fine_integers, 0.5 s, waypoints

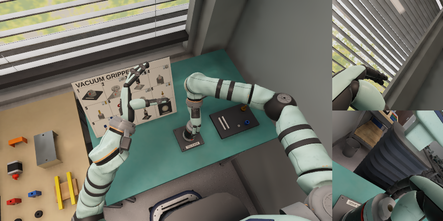R 432 -124 153, 0 -1 -100, -94 34 0, 49, tips 13 6 105, 18 68 105, 3 69 105. L 447 45 540, 15 -98 12, -93 -18 -31, 81, tips 13 10 103, 18 -89 104, 3 -89 105. Base. Camera 182 134 953, 40 -19 -90, -35 -93 4
43151,-12418,15281,18028,-25636,136,4920,1257,636,10477,1818,6779,10538,311,6853,10533,44666,4460,53967,10898,-12890,16251,8060,1269,1027,10333,1784,-8898,10428,340,-8947,10526,0,0,0

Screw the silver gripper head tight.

43212,-12330,15237,3265,-31223,116,3477,1286,2015,10374,1696,5822,10406,325,6183,10419,44688,4458,53960,10896,-12876,16256,8060,1268,1025,10334,1784,-8896,10429,341,-8945,10527,4,4,0
